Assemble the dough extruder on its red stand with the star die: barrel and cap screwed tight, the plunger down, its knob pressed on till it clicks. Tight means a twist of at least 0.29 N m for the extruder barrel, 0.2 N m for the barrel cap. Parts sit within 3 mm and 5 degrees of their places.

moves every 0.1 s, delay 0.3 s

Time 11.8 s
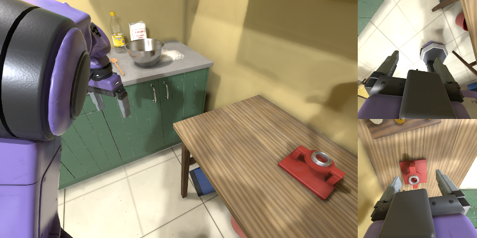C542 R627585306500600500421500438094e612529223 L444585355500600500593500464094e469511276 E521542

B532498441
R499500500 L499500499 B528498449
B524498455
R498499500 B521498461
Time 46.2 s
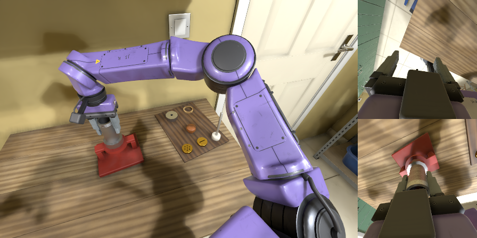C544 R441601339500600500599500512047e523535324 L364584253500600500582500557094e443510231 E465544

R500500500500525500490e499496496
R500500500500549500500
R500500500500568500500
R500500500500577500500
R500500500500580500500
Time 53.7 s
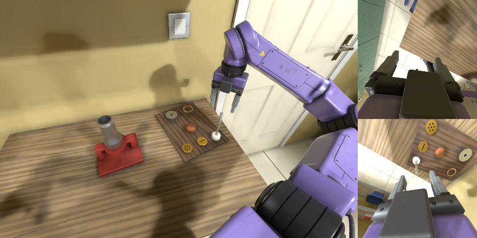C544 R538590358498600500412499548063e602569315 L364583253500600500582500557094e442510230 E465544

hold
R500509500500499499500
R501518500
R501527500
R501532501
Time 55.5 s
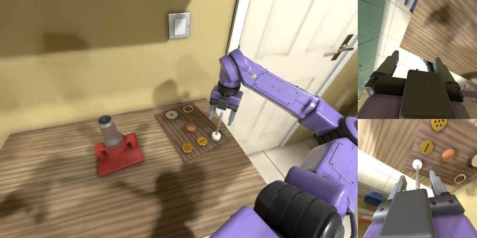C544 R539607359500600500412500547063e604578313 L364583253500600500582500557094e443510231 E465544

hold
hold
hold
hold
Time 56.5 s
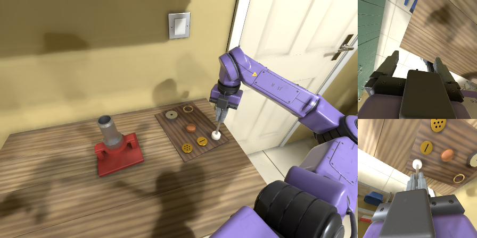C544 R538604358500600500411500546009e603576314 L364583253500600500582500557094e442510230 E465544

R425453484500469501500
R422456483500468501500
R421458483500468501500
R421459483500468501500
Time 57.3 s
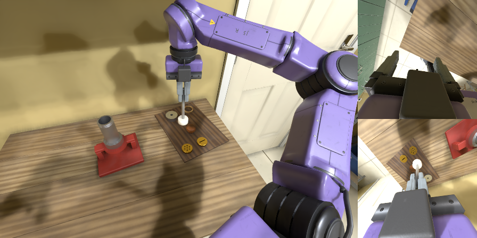C544 R500575351501600500400501493009e576541325 L364584253500600500582500557094e443511231 E465544

R417469483500466501500
R417474483500466501500
R421483484500468501500
R430490485500471501500
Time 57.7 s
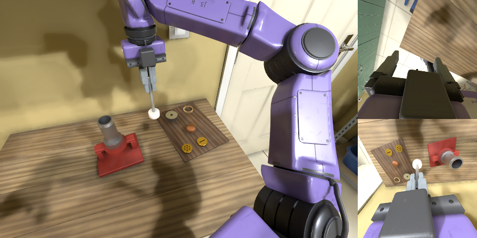C544 R479564347501600500407501464009e553530325 L364584253500600500582500557094e443511231 E465544

R445497488500477501500
R461500492500483501500
R477501496
hold
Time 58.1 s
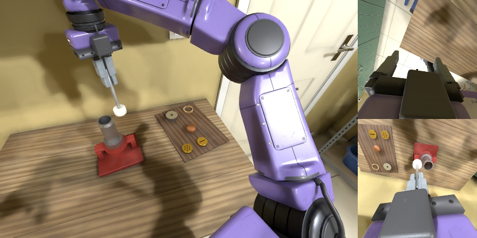C544 R451556341501600500427501431009e527526318 L364584253500600500582500557094e443511231 E465544

hold
hold
hold
hold
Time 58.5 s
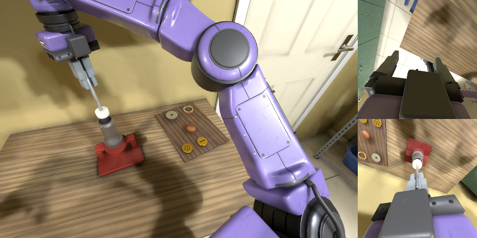C544 R441556339501600500438500421009e516528314 L364584253500600500582500557094e443511231 E465544

hold
R499505500
R499510501
R499514501
R499516501500500501500
R500517500
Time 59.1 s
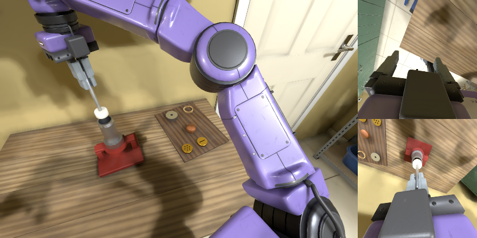C544 R441556339500600500438500421009e516528314 L364584253500600500582500557094e443511231 E465544

R500518500
R500524500
R499532500
R500539500
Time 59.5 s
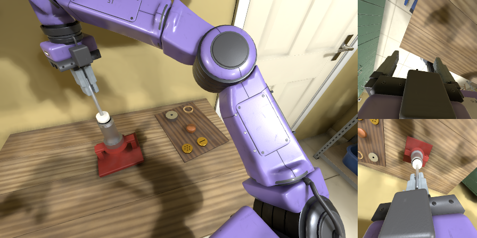C544 R441562340500600500439500421009e518530317 L364584253500600500582500557094e443511231 E465544

R500542500
R500541500
R500537500
R500530500
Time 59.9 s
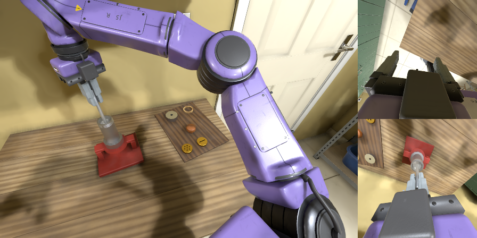C544 R441571340500600500439500421009e520533321 L364584253500600500582500557094e443511231 E465544

R500522499
R500513499
hold
hold
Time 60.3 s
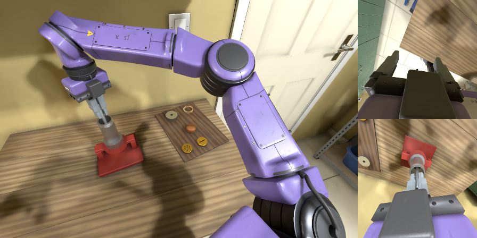C544 R441583340500600500439500421009e523538325 L364584253500600500582500557094e443511231 E465544

R500501500
hold
hold
hold
R500501500500500500540
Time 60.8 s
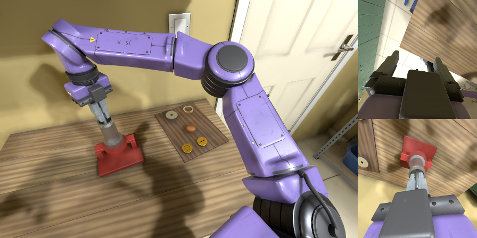C544 R441585339500600500439500421009e523539327 L364584253500600500582500557094e443511231 E465544

R500501500500500500540
R500500500500500500540
R500499500500500500527
hold
hold
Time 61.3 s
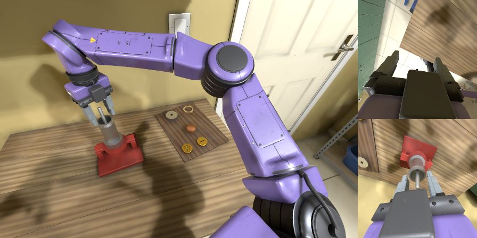C544 R441585339500600500439500421049e523539327 L364584253500600500582500557094e443511231 E465544

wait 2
R500486500
R501472501
R504455504500498500500
R509448509500495500500
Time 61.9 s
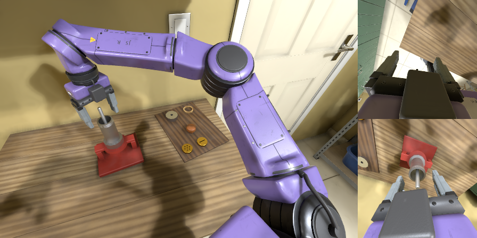C544 R441585339500600500439500421076e523539326 L364584253500600500582500557094e443511231 E465544

R521457520500490500500
R532473532500485500500
R544495544500480500500
R551512552500476499500
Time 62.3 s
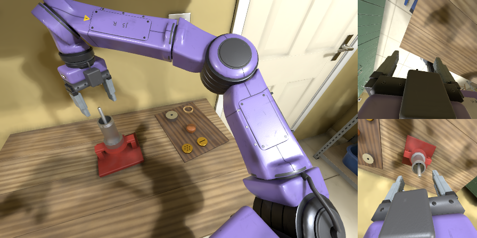C544 R442574341500600500440500420076e522535323 L364584253500600500582500557094e443511231 E465544

R555523556500474499500
R557527557500473499500
R557529557500473500500
R557529556500473500500
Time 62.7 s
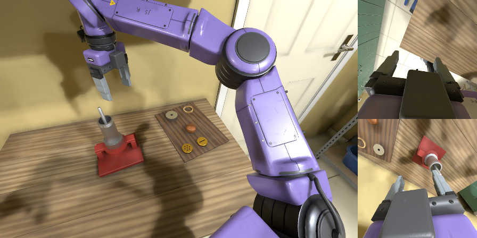C544 R453569352499600500456500410076e530533325 L364584253500600500582500557094e443511231 E465544

R557530556500474500500
R556533555500474499500
R550543550500477499500
R542554542500480499500
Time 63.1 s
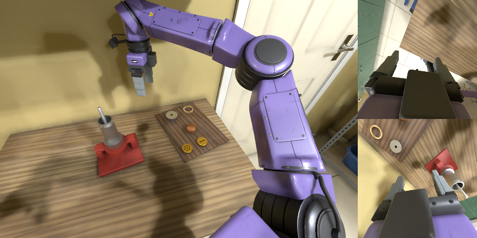C544 R472579372500600500487500401076e543537330 L364584253500600500582500557094e443511231 E465544

R529567529500486500500
R518574517
R509574507501496500500
R504566503
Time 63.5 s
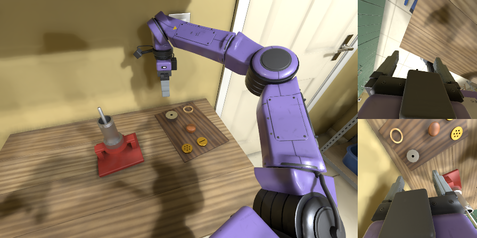C544 R487592387500600499511499401076e551544333 L364584253500600500582500557094e443511231 E465544

R501551500
R500536500
R500521500
hold
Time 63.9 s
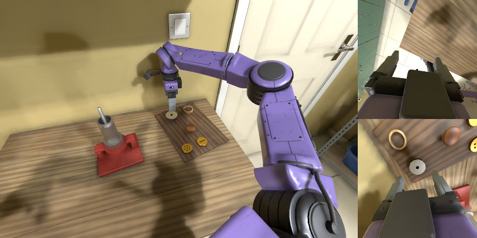C544 R491615390500600500517500401076e555553337 L364584253500600500582500557094e443511231 E465544

hold
hold
hold
hold
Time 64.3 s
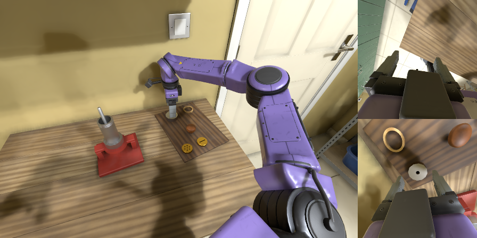C544 R491622390500600500517500401076e556557338 L364584253500600500582500557094e443511231 E465544

hold
R500508499
R500517499
R500524499
R500525499
R500522500500499500500
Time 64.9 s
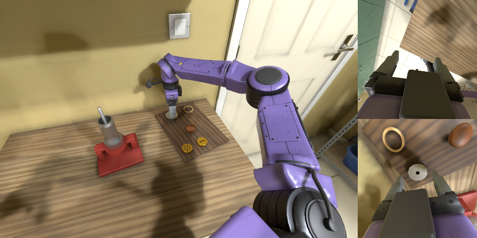C544 R491622390500600500517500401076e556557338 L364584253500600500582500557094e443511231 E465544

R500518500
R500511500
hold
hold
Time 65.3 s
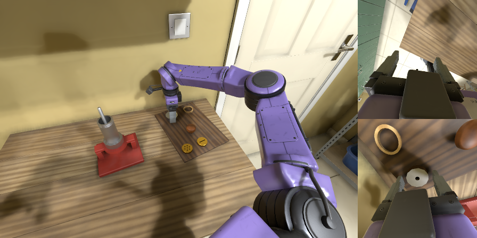C544 R491630390500600500517500401076e556560339 L364584253500600500582500557094e443511231 E465544

hold
hold
R500500500500500500460
R500500500500500500460
R500500500500500500460
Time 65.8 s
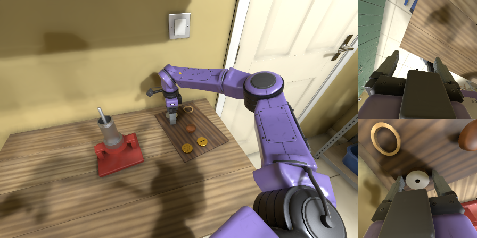C544 R491632390500600500518500402076e555561339 L364584253500600500582500557094e443511231 E465544

R500500500500500500490
R500500500500500500490
R500500500500500500490
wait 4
R500485500
R500469500
R497446498500498500500
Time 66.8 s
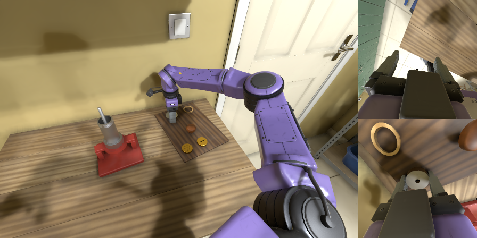C544 R491632390500600500518500402056e555561339 L364584253500600500582500557094e443511231 E465544

R494430493500494500500
R485423484500484500500
R475425474499473500500
R465434463499462500500
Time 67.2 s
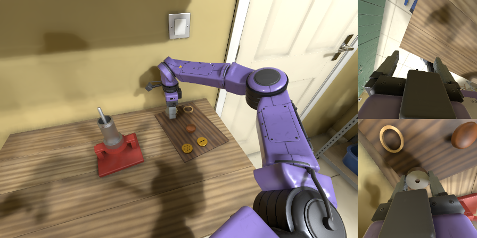C544 R490623390500600500518500402056e556558338 L364584253500600500582500557094e443511230 E465544

R457443456499454500500
R453450451500450500500
R452453450500448500500
R451455449500447500500
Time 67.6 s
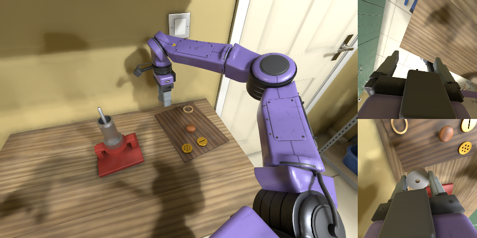C544 R484603384500600500540500408056e553548335 L364584253500600500582500557094e443511231 E465544

R451456449500447500500
R451456449500447500500
R451457449500447500500
R452457449500447500500
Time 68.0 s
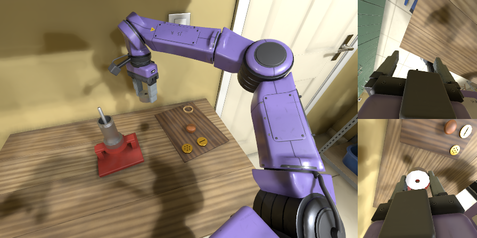C544 R468586367500600500586500448056e545540331 L364584253500600500582500557094e443511231 E465544

R453461451500449500500
R459470457500455500500
R465483464499462500500
R476498475499473500500
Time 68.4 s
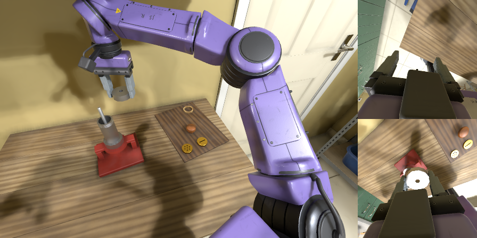C544 R453572351500600500600500502056e533533325 L364584253500600500582500557094e443511231 E465544

R485508484500483500500
R493510493
R497506497500496501500
hold
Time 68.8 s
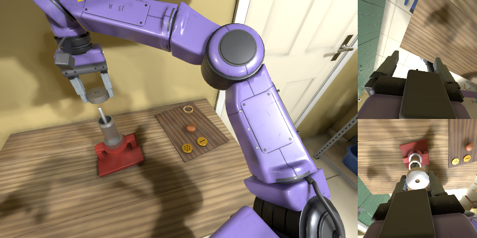C544 R442567341500600500591500541056e522530319 L364584253500600500582500557094e443511231 E465544

R500500499
R500500499500500500500
hold
hold
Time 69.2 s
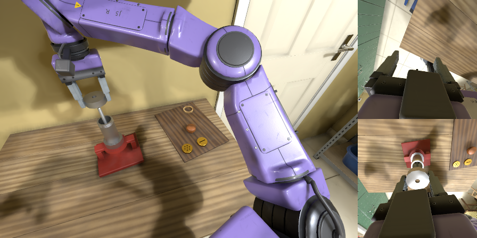C544 R441569339500600500589500545056e521531319 L364584253500600500582500557094e443511231 E465544

R501505500
R501511500
R501517500
R501519500
R500520500
R500520499
